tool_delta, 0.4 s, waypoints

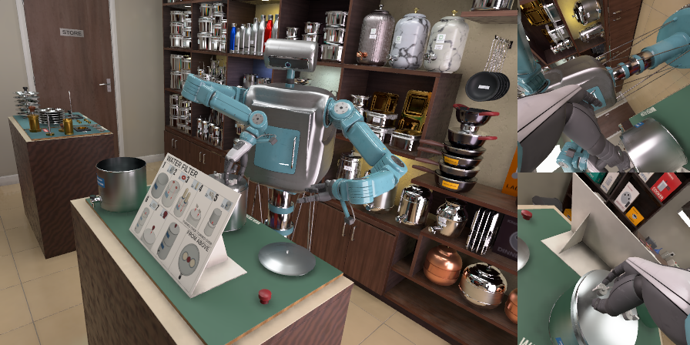R -51 433 1126, 0 100 0, -75 0 -66, 16, tips 16 34 124, 15 86 126, 7 43 74. L 186 437 1034, -87 37 31, -35 -3 -94, 71, tips 16 12 123, 15 -105 124, 6 -44 74. Base. Camera 632, 2 34 94, 100 -7 0

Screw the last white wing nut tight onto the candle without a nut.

R500500500500500500495t499505500i500500500m500500500 L500500500500500500501t499500500i500499500m500500500 B500500500
